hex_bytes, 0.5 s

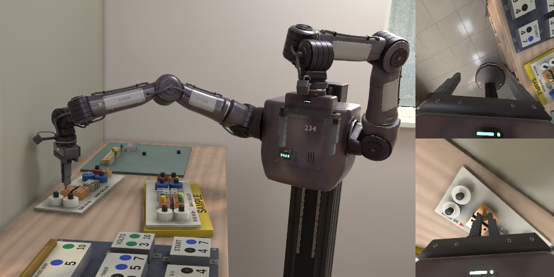R -444 490 1450, 0 100 0, -58 0 82, 13. L 245 242 1050, 0 100 0, -86 0 51, 110. Base. Camera 560, 1 22 98, 100 -5 0

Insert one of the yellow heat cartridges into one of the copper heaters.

7FF8028A47FF7F6800BE9800800800800800800000800800800
